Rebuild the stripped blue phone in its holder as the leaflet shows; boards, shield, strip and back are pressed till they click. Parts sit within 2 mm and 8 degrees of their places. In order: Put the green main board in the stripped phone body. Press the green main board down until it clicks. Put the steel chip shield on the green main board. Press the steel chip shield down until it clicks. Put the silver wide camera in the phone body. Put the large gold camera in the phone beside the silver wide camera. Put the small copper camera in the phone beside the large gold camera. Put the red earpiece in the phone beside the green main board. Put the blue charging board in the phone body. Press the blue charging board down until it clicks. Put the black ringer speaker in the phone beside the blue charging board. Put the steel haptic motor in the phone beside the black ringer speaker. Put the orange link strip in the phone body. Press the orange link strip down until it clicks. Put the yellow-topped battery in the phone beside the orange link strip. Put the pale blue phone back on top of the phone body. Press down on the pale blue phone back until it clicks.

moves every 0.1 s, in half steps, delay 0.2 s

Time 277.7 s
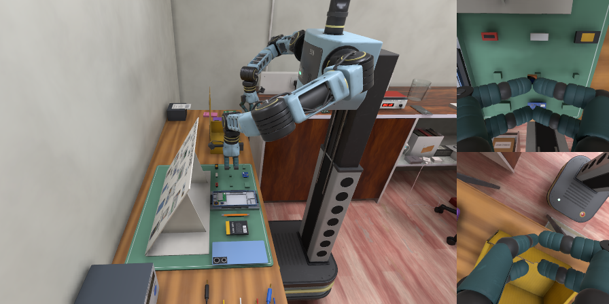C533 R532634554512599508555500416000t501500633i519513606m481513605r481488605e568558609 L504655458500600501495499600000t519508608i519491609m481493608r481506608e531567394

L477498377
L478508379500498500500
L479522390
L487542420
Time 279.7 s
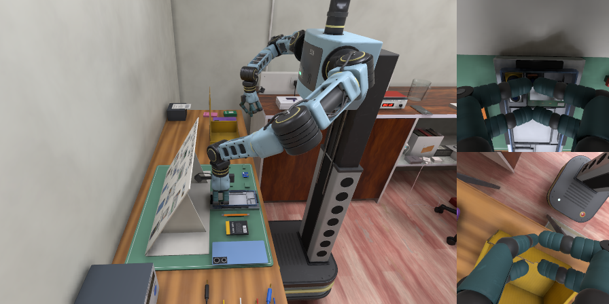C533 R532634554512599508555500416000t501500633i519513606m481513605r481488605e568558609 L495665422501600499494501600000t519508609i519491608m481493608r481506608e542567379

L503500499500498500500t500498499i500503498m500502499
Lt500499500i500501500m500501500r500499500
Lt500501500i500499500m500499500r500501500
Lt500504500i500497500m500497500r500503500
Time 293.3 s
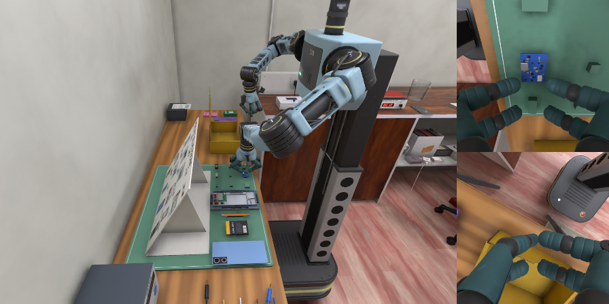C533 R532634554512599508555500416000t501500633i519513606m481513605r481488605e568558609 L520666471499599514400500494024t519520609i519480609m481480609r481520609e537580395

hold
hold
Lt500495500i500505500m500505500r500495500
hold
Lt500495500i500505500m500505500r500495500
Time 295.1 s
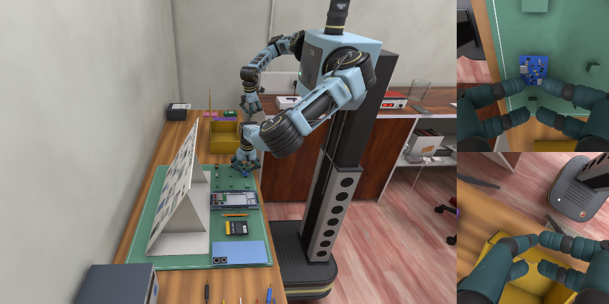C533 R532634554512599508555500416000t501500633i519513606m481513605r481488605e568558609 L520665471499599514400500494015t519516609i519485609m481489607r481511607e537580395

L511460406
L514480388
L516492382
L515508384
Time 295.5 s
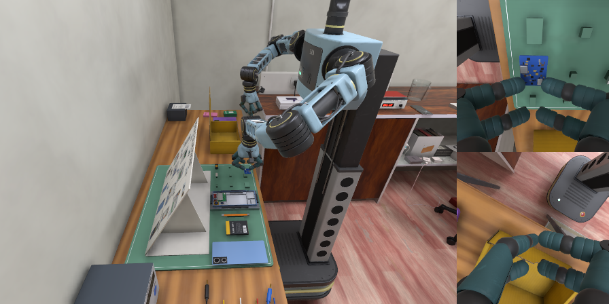C533 R532634554512599508555500416000t501500633i519513606m481513605r481488605e568558609 L521655460499599514400499494015t519516609i519485609m481489607r481511607e540573385

L515522395498498499500
L511540425
L507550458
L504540482
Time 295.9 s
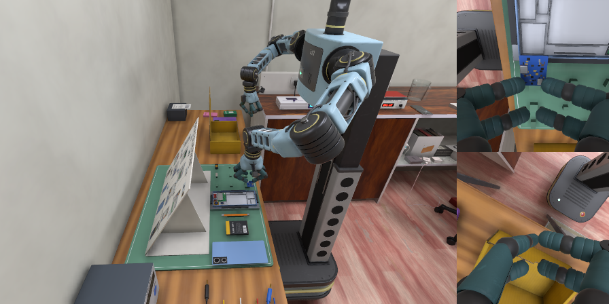C533 R532634554512599508555500416000t501500633i519513606m481513605r481488605e568558609 L523657440499599514400500493015t519516609i519485609m481489607r481511607e551567372

hold
L503506499
hold
hold
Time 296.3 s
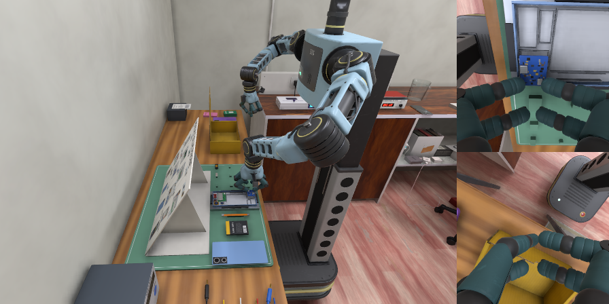C533 R531634554512599508555500416000t501500633i519513606m481513605r481488605e568558609 L523663437499599514400500493015t519516609i519485609m481489607r481511607e553569370

hold
L500502500e492498504
L499506502e490498505
L499506502
L500506500
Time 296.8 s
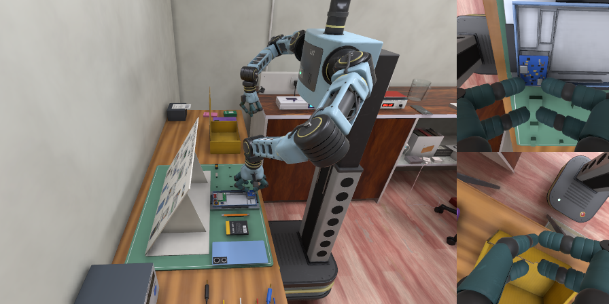C533 R532634554512599508555500416000t501500633i519513606m481513605r481488605e568558609 L523663437499599514400500493015t519516609i519485609m481489607r481511607e553569371

hold
hold
hold
Lt500497499i500504497
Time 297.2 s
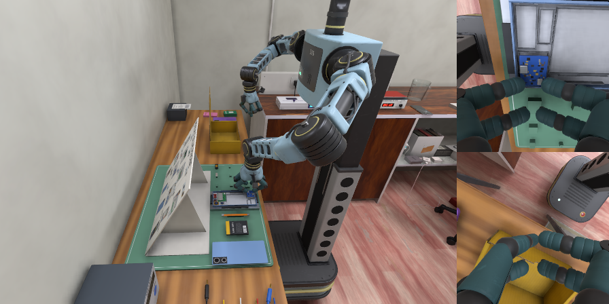C533 R532634554512599508555500416000t501500633i519513606m481513605r481488605e568558609 L523664437499599514400500493015t519516609i519485609m481489607r481511607e552569371

Lt500499500i500501499
Lt500501500i500499500m500499500r500501500
Lt500504500i500497500m500497500r500503500
Lt500505500i500495500m500495500r500505500
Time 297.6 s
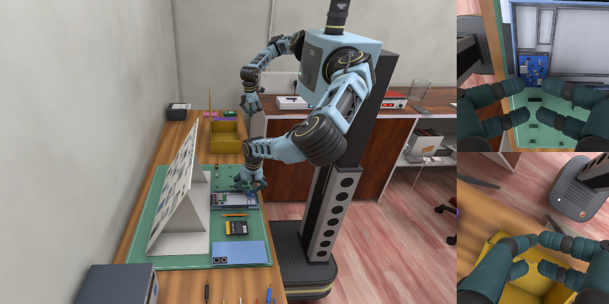C533 R532634554512599508555500416000t501500633i519513606m481513605r481488605e568558609 L523664437499599514400500493015t519516609i519484609m481489607r481511607e552569371

Lt500503500i500496500m500494501r500506501
hold
Li500497501
Lr500501500
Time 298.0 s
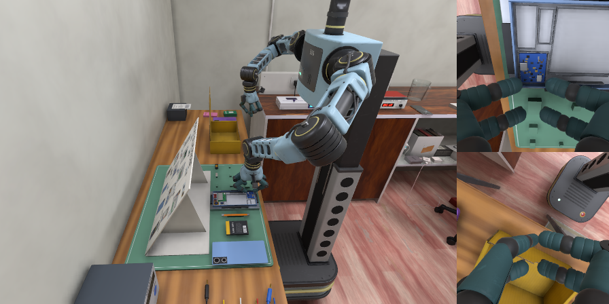C533 R532634554512599508555500416000t501500633i519513606m481513605r481488605e568558609 L523664437499599514400500493022t519520609i519482609m481484607r481516607e552569371

L502498501i500497501m500499500
L502494501
L502490501
L503482499i500499501
L503470499i500501500m500499501r500501501
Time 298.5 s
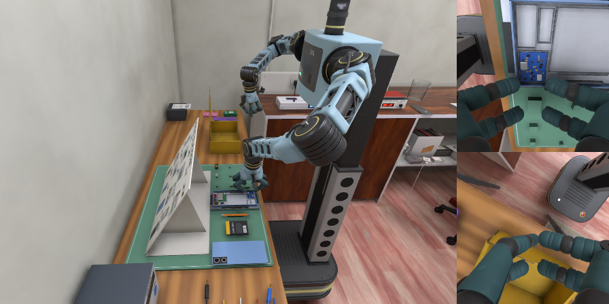C533 R532634554512599508555500416000t501500633i519513606m481513605r481488605e568558609 L523663437499599514400500493024t519520609i519479609m481482608r481518607e552569371

L503460499m500498501r500502501
L503468499
hold
Lm500499501r500501501
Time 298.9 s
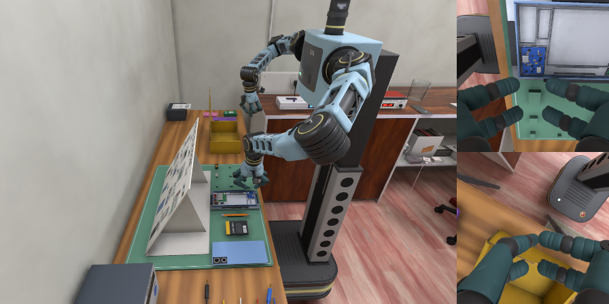C533 R532634554512599508555500416000t501500633i519513606m481513605r481488605e568558609 L523658437499599514400500493024t519520609i519479609m481481608r481519608e553567370

L502498501
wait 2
Lt500498503i500501503m500500503r500500503
Lt500487511i500503514m500503514r500497514
Lt500473515i500507525m500507525r500494525
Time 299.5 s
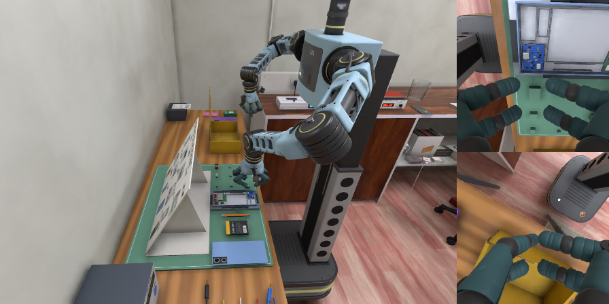C533 R532634554512599508555500416000t501500633i519513606m481513605r481488605e568558609 L523657437499599514400500493024t519520609i519480609m481480609r481520609e553566369

Lt500461510i500508525m500508526r500492526
Lt500457497i500508516m500508516r500492517
Lm500506506
Li500510501
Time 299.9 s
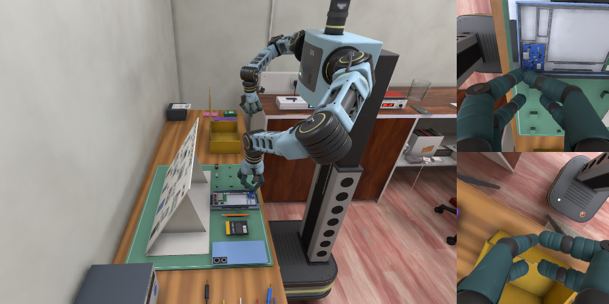C533 R532634554512599508555500416000t501500633i519513606m481513605r481488605e568558609 L523657437499599514400500493000t519491628i519481636m481484636r481516636e553566369

Lt499486490i500508500r500497499
Lt497497496i500518494m500507494r500497495
Lt488509500i500520484m500501484r500500483
Lt486516502i500517471m500497472r500503471
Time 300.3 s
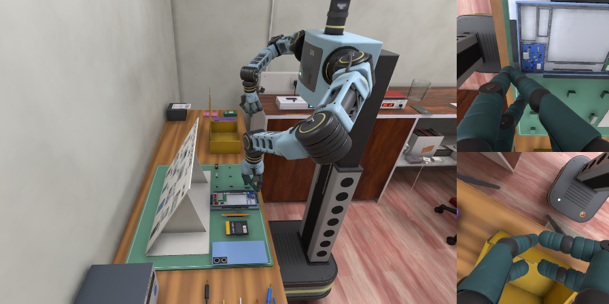C533 R532634554512599508555500416000t501500633i519513606m481513605r481488605e568558609 L523657437499599514400500493000t518480629i519469641m481489639r481510639e553566369

Lt488513501i500511472m500495475r500504474
Lt495509501i500504480m500495483
Lt496506501i500500488
Lt498505501m500496497r500503497
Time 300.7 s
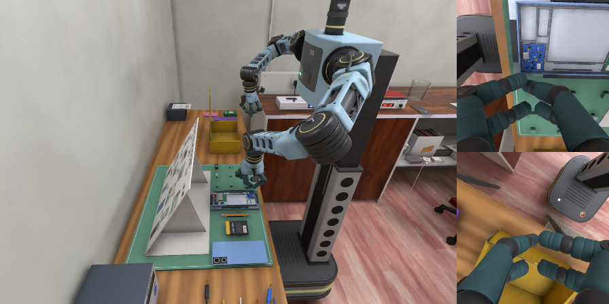C533 R532634554512599508555500416000t501500633i519513606m481513605r481488605e568558609 L523657437499599514400500493000t504495630i519486616m481490613r481511613e553566369

Lt498503501i500500495m500499497r500501497
L503500491t499500500i500500497m500500496r500500497
L505504476
L505506463t499500500i500501499
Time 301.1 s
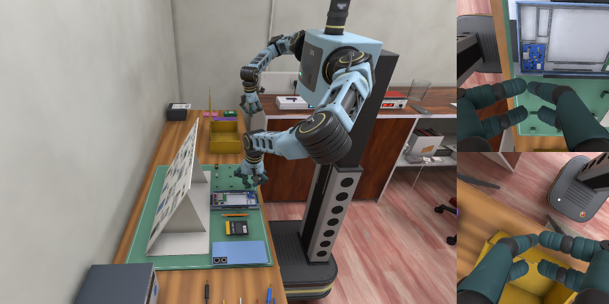C533 R532634554512599508555500416000t501500633i519513606m481513605r481488605e568558609 L523657437499599514400500493000t502501632i519486607m481487608r481513608e553566369

L508506456t499500501r500500499
L506508462
L505510476
L502512490
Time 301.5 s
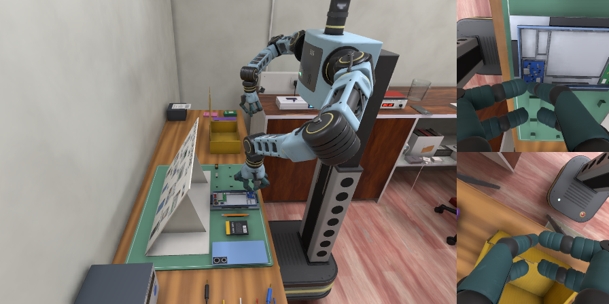C533 R532634554512599508555500416000t501500633i519513606m481513605r481488605e568558609 L524658431499599514400500493000t501500632i519487606m481488605r481512606e557565367

L501512498
L502512501t500501500
L504516501
L504522500t500502500
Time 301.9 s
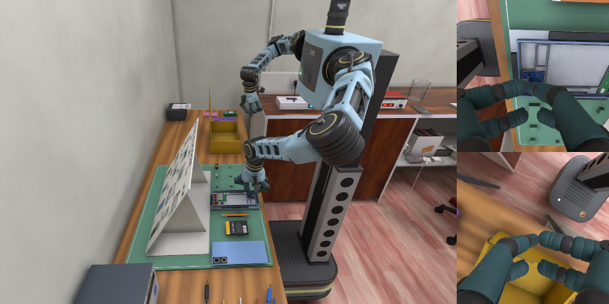C533 R532634554512599508555500416000t501500633i519513606m481513605r481488605e568558609 L524660429499599514400500493000t501499632i519487606m481488605r481512605e558565366

L504526500
L506528500t500503501
Lt500503501
Lt500506503
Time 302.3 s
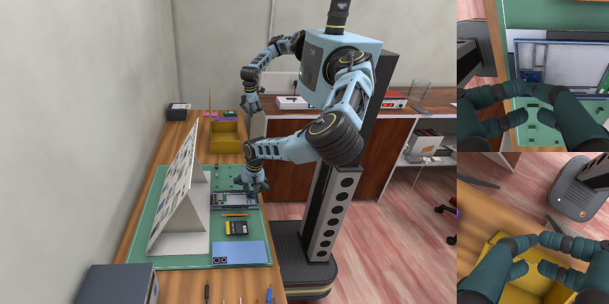C533 R532634554512599508555500416000t501500633i519513606m481513605r481488605e568558609 L523660429498599514400499493000t501496630i519487606m481488605r481512605e558565366

hold
Lt500507504
Lt500508504
L511524498
L511512500t500509504
L511498500t500510504
L509486499501500498500t500510504
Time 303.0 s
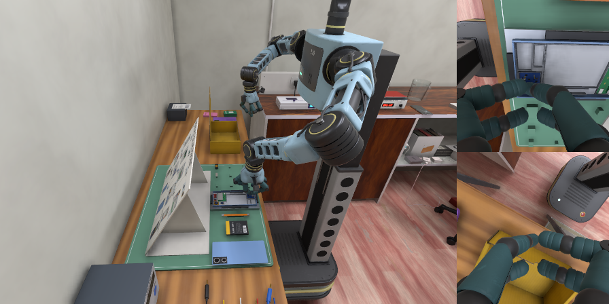C533 R532634554512599508555500416000t501500633i519513606m481513605r481488605e568558609 L523660429498599514400499493000t501496631i519487606m481488605r481512605e558565366

L504480500
L503480499t500504501
Lt500497498
Lt500494498
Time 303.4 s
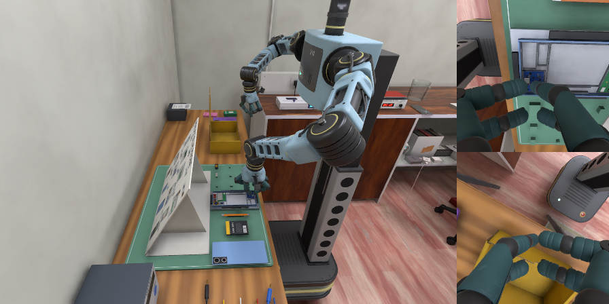C533 R531634554512599508555500416000t501500633i519513606m481513605r481488605e568558609 L524659429499599514400500493002t501505635i519487606m481488605r481512605e559564366

Lt500495498
Lt500497499
hold
hold
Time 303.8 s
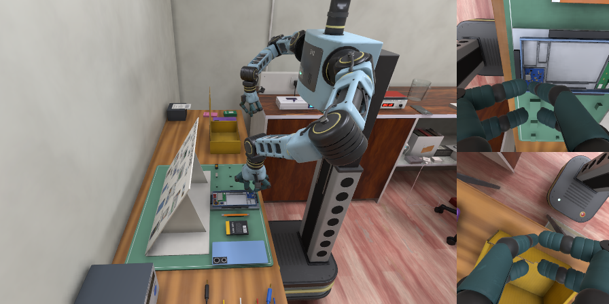C533 R532634554512599508555500416000t501500633i519513606m481513605r481488605e568558609 L524657429499599514400500493000t501501633i519487606m481488605r481512605e559564365

L502500501m500500501
Lt503509503i500495508m500494509r500506508
Lt506530506i500479522m500479522r500522522
Lt513551503i500460525m500459525r500541525
Lt514553497i500454517m500454517r500546517
Lt510537493i500466506m500466506
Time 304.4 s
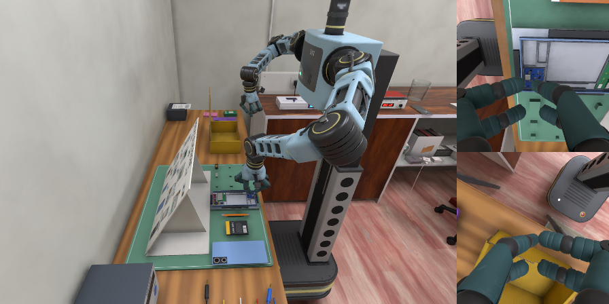C533 R532634554512599508555500416000t501500633i519513606m481513605r481488605e568558609 L524657429499599514400500493014t504511636i519481615m481481615r481519615e559564365

Lt505519494i500481500m500481500r500519500
Lt502507497i500493499m500493499
hold
L498498506t501495499i500505499m500505499r500495499
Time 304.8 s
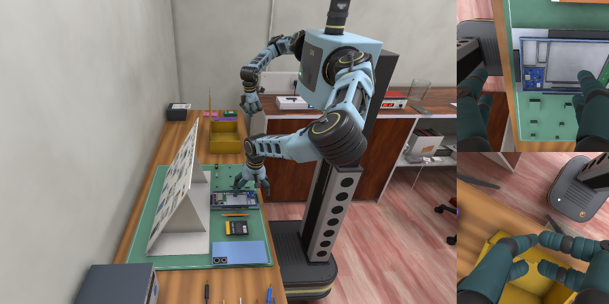C533 R532634554512599508555500416000t501500633i519513606m481513605r481488605e568558609 L524657429499599514400500493111t517564633i519437632m481437632r481563632e559564365

L481496529498500499500t501488500i500511500m500512500r500488500e465504519
L459492559496500500500i500511500e436514540
L441488585494500500500t500489500i500511500m500511500r500489500e413520562
L432488598494500500500t500490499i500510499m500510499r500489499e405522578
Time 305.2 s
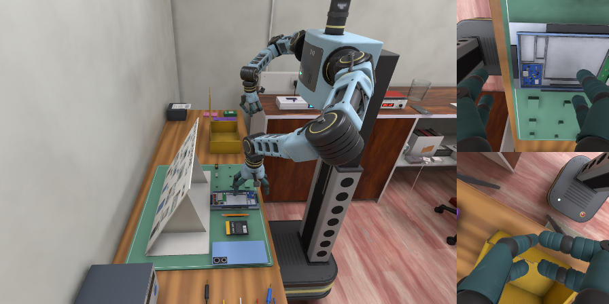C533 R532634553512599508555500416000t501500633i519513606m481513605r481488605e568558609 L522657432499599514400500493099t519557632i519442632m481442632r481558632e558564366

L427486605494500500500t500490498i500510499m500510499r500489499e408522588
L427486605494500500500t500489489i500511492m500510492r500489492
L429484606491500501500t500485483i500513486m500513486r500486485
L429484606493500502500t500486484i500516483m500516483r500484483
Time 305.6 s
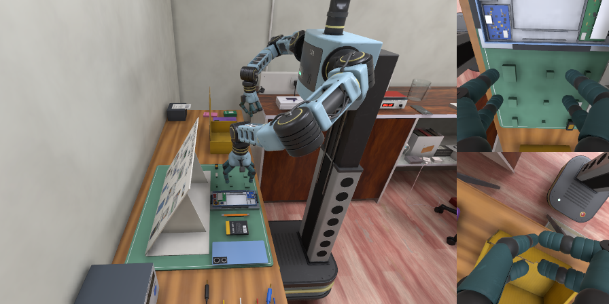C533 R531634554512599508555500416000t501500633i519513606m481513605r481488605e568558609 L511655448500600509400500493074t519544630i519454631m481454631r481546631e543567378

L429484606493502502500t499489488i500513486m500513486r500487486
L428488603493502502500t500491493i500510490m500510490r500491490
L431502600493500502500t500491496i500508493m500508493r500492494
L437522590494500500500t500490499i500508497m500508497r500492497
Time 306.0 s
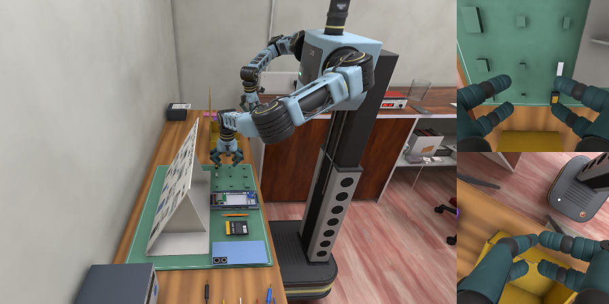C533 R532634554512599508555500416000t501500633i519513606m481513605r481488605e568558609 L499653467500600505400500494039t519527611i519471614m481471614r481528613e531570397

L458552561496500500500t500495500i500509499m500509499r500490499
L478570530t500496500i500506499m500506499r500494499
L495558507499500504500t500499500r500498500
L500532496t500497498i500502498m500502498r500498498
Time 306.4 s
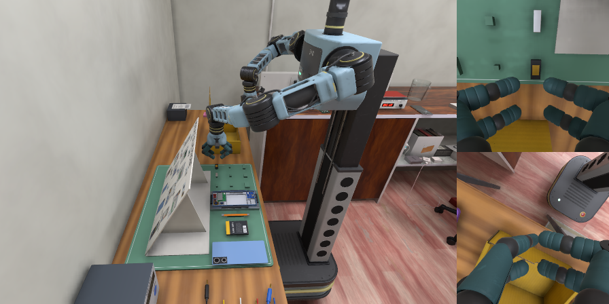C533 R532634554512599508555500416000t501500633i519513606m481513605r481488605e568558609 L489657482501600501400501494021t519518609i519481610m481481610r481519609e526573419

L502512494t500499500i500501500m500501500r500499500
Lt500498499i500503499m500503499r500497499
Lt500498499i500504498m500504498r500496498
Lt500500501i500500501m500500501r500500501
